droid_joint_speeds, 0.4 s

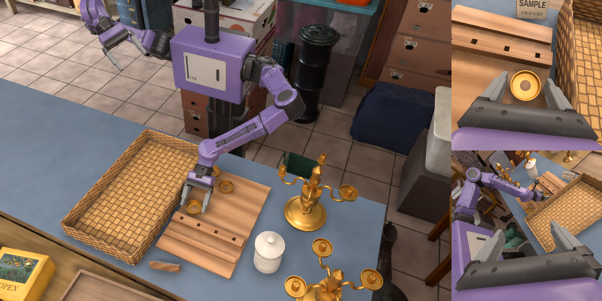R joints 142 68 80 110 119 88 -34, 399 -153 434, 17 74 -66, 88 -41 -24, 94. L joints 106 41 52 104 27 57 77, 630 190 34, 71 2 -71, 2 -100 0, 75. Torso joints 831. Base. Camera 1272 596 1101, -64 -28 -72, -40 92 1

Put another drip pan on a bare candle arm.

[0.00, 0.00, 0.00, 0.00, 0.00, 0.00, 0.00, 0.00, 0.00, 0.00, 0.00, 0.00, 0.00, 0.00, 0.00, 0.63, 0.000, 0.000, 0.000, 0.000]
